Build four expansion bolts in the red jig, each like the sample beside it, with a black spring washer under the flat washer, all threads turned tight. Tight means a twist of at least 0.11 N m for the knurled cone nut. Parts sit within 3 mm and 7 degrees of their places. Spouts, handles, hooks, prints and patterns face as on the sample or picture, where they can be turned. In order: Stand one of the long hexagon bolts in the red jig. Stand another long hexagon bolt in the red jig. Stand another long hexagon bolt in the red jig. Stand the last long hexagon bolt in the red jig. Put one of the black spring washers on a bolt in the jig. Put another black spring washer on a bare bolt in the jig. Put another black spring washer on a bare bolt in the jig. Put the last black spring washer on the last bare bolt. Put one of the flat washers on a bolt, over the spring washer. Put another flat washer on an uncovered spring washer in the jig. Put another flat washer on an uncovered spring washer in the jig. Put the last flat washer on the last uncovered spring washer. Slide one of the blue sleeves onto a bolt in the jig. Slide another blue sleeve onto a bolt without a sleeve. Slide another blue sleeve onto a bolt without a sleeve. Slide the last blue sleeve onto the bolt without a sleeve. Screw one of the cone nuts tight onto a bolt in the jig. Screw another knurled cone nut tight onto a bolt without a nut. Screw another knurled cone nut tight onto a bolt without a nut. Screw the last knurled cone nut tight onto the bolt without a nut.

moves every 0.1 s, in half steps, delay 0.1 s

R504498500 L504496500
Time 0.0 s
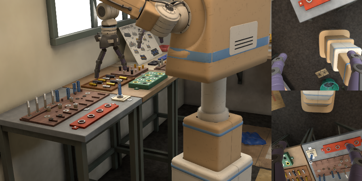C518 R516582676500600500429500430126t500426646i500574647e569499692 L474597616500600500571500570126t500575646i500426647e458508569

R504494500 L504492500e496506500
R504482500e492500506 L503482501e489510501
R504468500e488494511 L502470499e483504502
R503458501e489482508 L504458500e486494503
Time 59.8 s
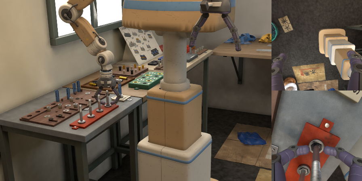C518 R462661693500600500600500492026t500478630i500521631e426546700 L559559537500600500416500554126t500575646i500426647e610481527

R501490502
R501478502
R500460500e484476504
R500442500
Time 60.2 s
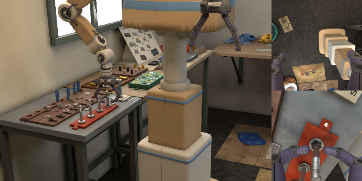C518 R462658694500600500600500492026t500478630i500521631e425545700 L559559537500600500416500554126t500575646i500426647e610481527

R501426502
R502416504498502501500
R491428509498510501500
R472458524500522500500
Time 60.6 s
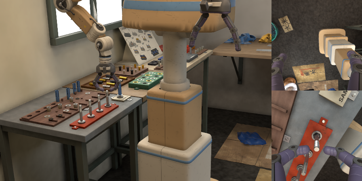C518 R462642694500600500600500490026t500478630i500521631e421534705 L559559537500600500416500554126t500575646i500426647e610481527

R460486535500530500500
R454506538500534500500
R454516540500536500500
R452520541500536500500
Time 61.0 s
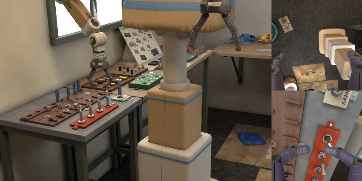C518 R453640701500600500595500468026t500478630i500521631e419525708 L559559537500600500416500554126t500575646i500426647e610481527

R454520540500536500500
R454518538500536500500
R454516538500534500500
R454518540501534502500
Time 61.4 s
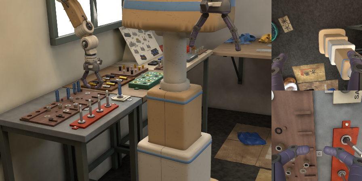C518 R442645709500600500582500443026t500478630i500521631e419523709 L559559537500600500416500554126t500575646i500426647e610481527

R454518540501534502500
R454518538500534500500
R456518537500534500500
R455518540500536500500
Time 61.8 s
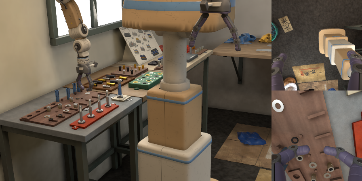C518 R431649718500600500565500424026t500478630i500521631e419524709 L559559537500600500416500554126t500575646i500426647e610481527

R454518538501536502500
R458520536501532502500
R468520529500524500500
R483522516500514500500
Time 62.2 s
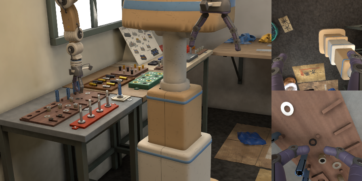C518 R421654726500600500544500410026t500478630i500521631e421529709 L559559537500600500416500554126t500575646i500426647e610481527

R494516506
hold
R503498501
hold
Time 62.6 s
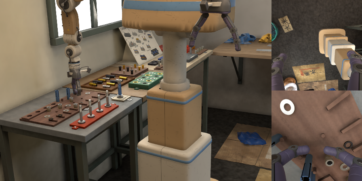C518 R420657727500600500541500409026t500478630i500521631e423534709 L559559537500600500416500554126t500575646i500426647e610481527

hold
R504486500500492500500
R504474498500482500500
R503470496501472502500
R503470496500466500500
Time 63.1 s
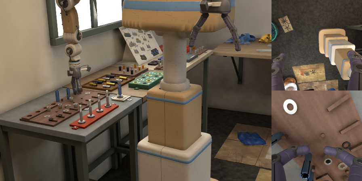C518 R420655727500600500547500412026t500478630i500521631e422531709 L559559537500600500416500554126t500575646i500426647e610481527

R504470495500464500500
R507472492500464500500
R509476486500464500500
R509480484500464500500
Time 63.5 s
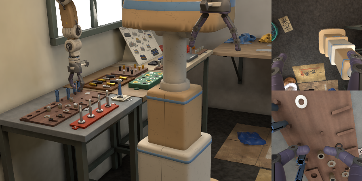C518 R420649725500600500568500427026t500478630i500521631e420525710 L559559537500600500416500554126t500575646i500426647e610481527

R511486478498464501500
R512492476500464500500
R512500476500464500500
R512504476500464500500e493506488
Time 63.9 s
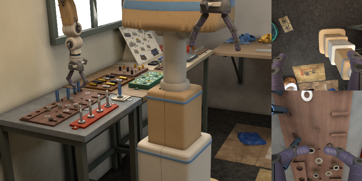C518 R422646721500600500586500448026t500478630i500521631e419521710 L559559537500600500416500554126t500575646i500426647e610481527

R512506476499464498500
R512506476500464500500
R513508477500464500500
R511510478500464500500
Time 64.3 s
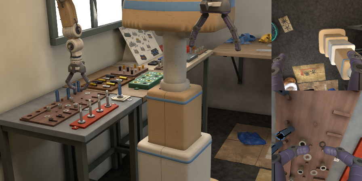C518 R424648715500600500597500474026t500478630i500521631e418522708 L559559537500600500416500554126t500575646i500426647e610481527

R510512481500464500500
R510516481500464500500
R507520487500464500500
R506522490500464500500
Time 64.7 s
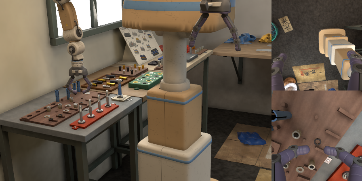C518 R426651711500600500600500501026t500478630i500521631e417526706 L559559537500600500416500554126t500575646i500426647e610481527

R506522494500474500500
R505520497498482501500
R504510498
R503500501501498502500
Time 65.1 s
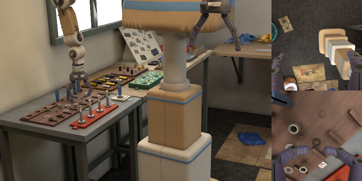C518 R427657709500600500597500522026t500478630i500521631e418531703 L559559537500600500416500554126t500575646i500426647e610481527

hold
hold
R503508501
R503518501
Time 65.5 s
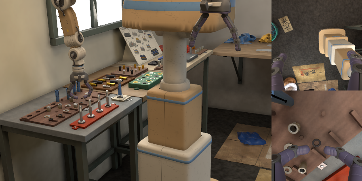C518 R427657709500600500597500523026t500478630i500521631e418532703 L559559537500600500416500554126t500575646i500426647e610481527

R503522501
R502518499
R500512500
R503508501
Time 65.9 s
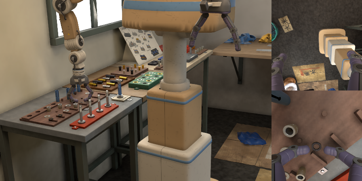C518 R427662709500600500597500523026t500478630i500521631e420536701 L559559537500600500416500554126t500575646i500426647e610481527

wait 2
R500498500
hold
Rt500506500i500495500
hold
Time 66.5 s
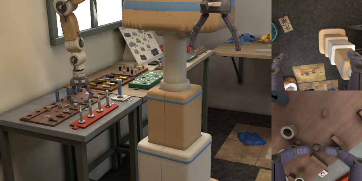C518 R427663709500600500597500523026t500478630i500521631e421538701 L559559537500600500416500554126t500575646i500426647e610481527

Ri500495500
Rt500503500i500495500
Rt500498499i500499499
Rt500500499i500496498
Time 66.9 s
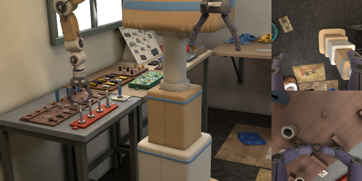C518 R427663709500600500597500523016t500484630i500517631e421538701 L559559537500600500416500554126t500575646i500426647e610481527

R503498501t500501498i500495497
R503490501t500503499i500495498
R504482500
R508470494
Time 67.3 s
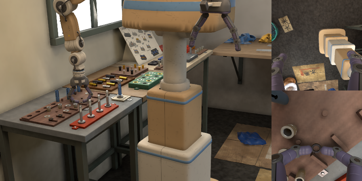C518 R427663709500600500597500523015t500483629i500515630e420537701 L559559537500600500416500554126t500575646i500426647e610481527

R517462484
R530458466
R544456447
R553456438
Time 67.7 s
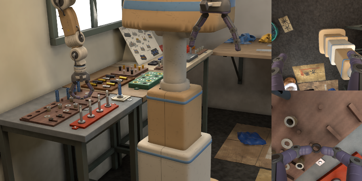C518 R430656705500600500597500523015t500483630i500515630e418530703 L559559537500600500416500554126t500575646i500426647e610481527

R557454436
R561452431
R557454433e491494487
R553458438
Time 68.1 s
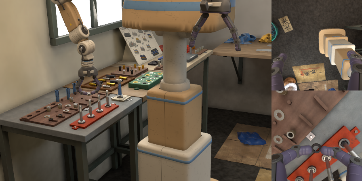C518 R442646691499600500597500523015t500483630i500515630e416526703 L559559537500600500416500554126t500575646i500426647e610481527

R547464448
R536480461
R526496473
R515506485
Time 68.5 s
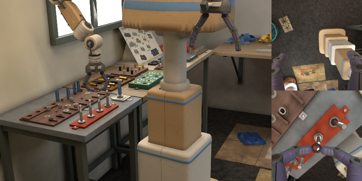C518 R452639679500600500597500523015t500483630i500515630e415527700 L559559537500600500416500554126t500575646i500426647e610481527

R506510494
R503506501
hold
hold
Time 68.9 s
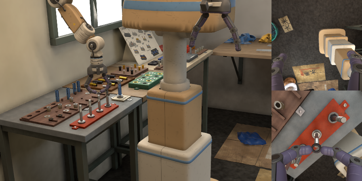C518 R454640677500600500597500523015t500483630i500515630e415530697 L559559537500600500416500554126t500575646i500426647e610481527

R501498502
R501500502
R501502502
R504506503
R502506504
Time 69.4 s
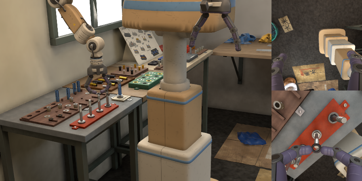C518 R454641677500600500597500523015t500483630i500515630e415531697 L559559537500600500416500554126t500575646i500426647e610481527

R502506504
R501506502
R503508501
R503514501
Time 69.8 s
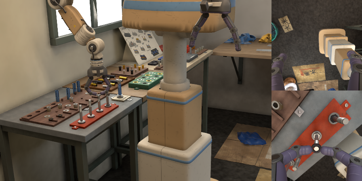C518 R454643677500600500597500523015t500483630i500515630e416532697 L559559537500600500416500554126t500575646i500426647e610481527

R503520501
R503528501
R501536502
R501540502
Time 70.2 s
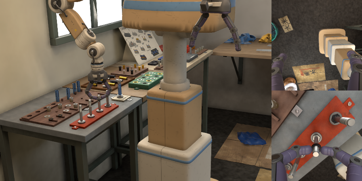C518 R454649677500600500597500523015t500483630i500515630e417536695 L559559537500600500416500554126t500575646i500426647e610481527

R503540501
R503538501
R501532502
R501522502
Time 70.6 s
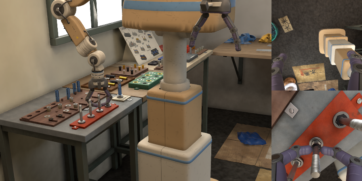C518 R454658677500600500597500523015t500483630i500515630e419542692 L559559537500600500416500554126t500575646i500426647e610481527

R501514502
hold
hold
hold
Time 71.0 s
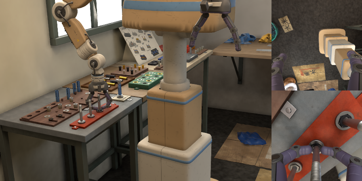C518 R454661677500600500597500523015t500483630i500515630e421545690 L559559537500600500416500554126t500575646i500426647e610481527

Rt500502499i500498499
R503498501t500499500i500499500
Rt500498500i500502500
Rt500495500i500505500
Rt500496500i500506500
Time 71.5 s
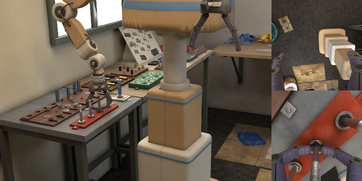C518 R454661677500600500597500523017t500482630i500515630e421545690 L559559537500600500416500554126t500575646i500426647e610481527

hold
hold
hold
R501490502
R501476502e491484500
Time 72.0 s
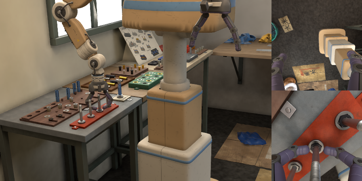C518 R454661677500600500597500523026t500478630i500521630e421545690 L559559537500600500416500554126t500575646i500426647e610481527

R501458502e483470507
R502438499
R500420500500502500500
R495406498500504500500
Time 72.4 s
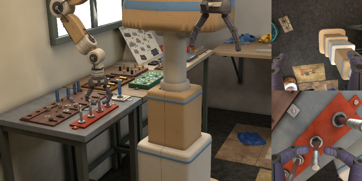C518 R454653677500600500597500523026t500478630i500521630e418539692 L559559537500600500416500554126t500575646i500426647e610481527

R473428492500514500500
R443470483500526500500
R424506477500534500500
R418520473500536500500
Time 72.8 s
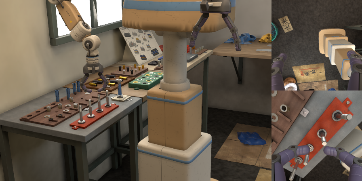C518 R447639675499600500599501512026t500478630i500521630e414526698 L560559537500600500416500554126t500575646i500426647e610481527

R418524473500536500500
R418526473500538500500
R420526472500538500500
R420524472500536500500
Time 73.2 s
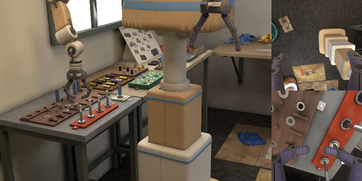C518 R429645669500600500599500484026t500478630i500521630e413526695 L559559537500600500416500554126t500575646i500426647e610481527

R425524474500532500500
R436526477501530502500
R456526485501522502500
R481524494501512502500e502518474
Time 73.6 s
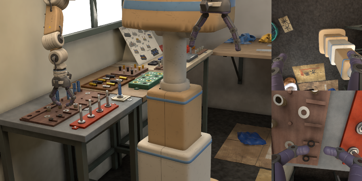C518 R412651663500600500591500460026t500478630i500521630e413531688 L559559537500600500416500554126t500575646i500426647e610481527

R495518498
hold
hold
hold
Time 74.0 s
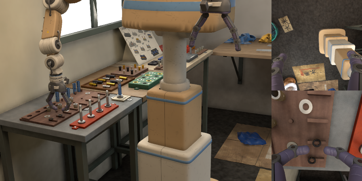C518 R409655662500600501589500455026t500478630i500521630e413534685 L559559537500600500416500554126t500575646i500426647e610481527

R503508501
R503518501
R503520501
R501516502498500501500
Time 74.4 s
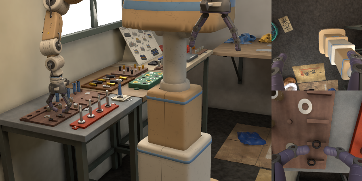C518 R409657662500600501589500455026t500478630i500521630e414536684 L559559537500600500416500554126t500575646i500426647e610481527

R503512501
R503508501
hold
hold
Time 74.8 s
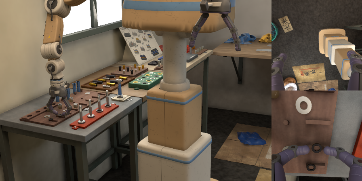C518 R409661662500600500589500455026t500478630i500521630e415539682 L559559537500600500416500554126t500575646i500426647e610481527

hold
Rt500506500i500496500
hold
Ri500496500
Rt500503500i500496500
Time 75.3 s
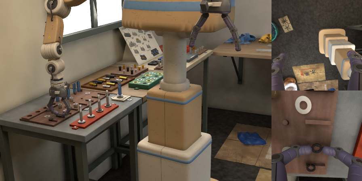C518 R409661662500600500589500455018t500483630i500518630e415539682 L559559537500600500416500554126t500575646i500426647e610481527

Ri500496500
Rt500498500i500499500
Rt500500499i500497499
Ri500496498
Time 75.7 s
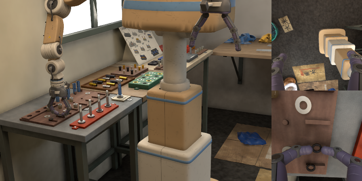C518 R409661662500600500589500455016t500483630i500516630e415539682 L559559537500600500416500554126t500575646i500426647e610481527

R501494502t500503499i500495498
R501488502
R504478500
R511464499
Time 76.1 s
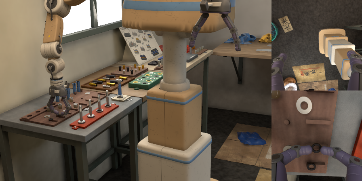C518 R409660662500600500589500455015t500483630i500515630e415538683 L559559537500600500416500554126t500575646i500426647e610481527

R527456499t500504498i500495498
R547452500
R566452497
R578452497
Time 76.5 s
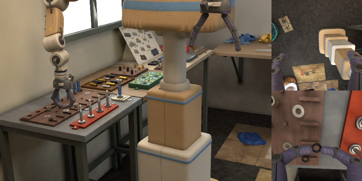C518 R416650661499600500589500455015t500484630i500515630e413532688 L559559537500600500416500554126t500575646i500426647e610481527

R582450497
R584450496
R581456495
R572466498
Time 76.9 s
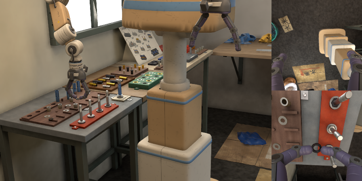C518 R434640660499600500589501455015t500484630i500515630e412528692 L559559537500600500416500554126t500575646i500426647e610481527

R558482499e499510485
R538506498
R521518500
R510516502
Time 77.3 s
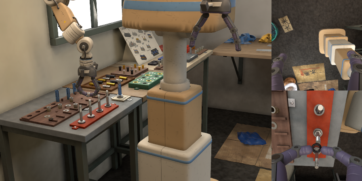C518 R444639660499600500589500455015t500484630i500515630e412530690 L560559537500600500416500554126t500575646i500426647e610481527

R503510501
hold
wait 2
R501500502
R504504503
